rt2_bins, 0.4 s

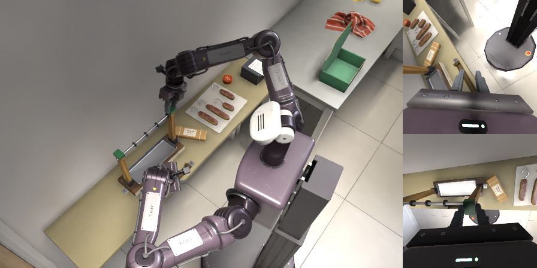R 522 -102 1086, 6 21 -98, -16 -96 -21, 27. L 353 85 953, -11 -56 -82, -62 68 -38, 26. Base. Camera -26 623 2230, 27 -49 -83, -86 -51 2

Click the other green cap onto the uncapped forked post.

0 127 127 129 128 128 128 255 128 128 128 128 128 128 194 128 128 128
